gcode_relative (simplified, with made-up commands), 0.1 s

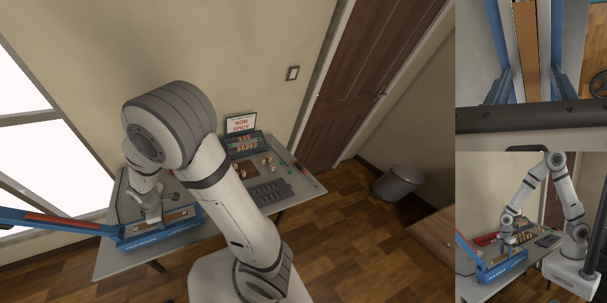R 355 290 86, 1 1 -100, -100 -1 -1, 51. Base. Camera 2 123 724, 70 -24 -67, -33 -94 0

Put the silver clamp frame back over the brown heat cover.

G91 G1 X-0.3 Y0.1 Z-0.3 A0.0 B0.0 C0.3 S66.5
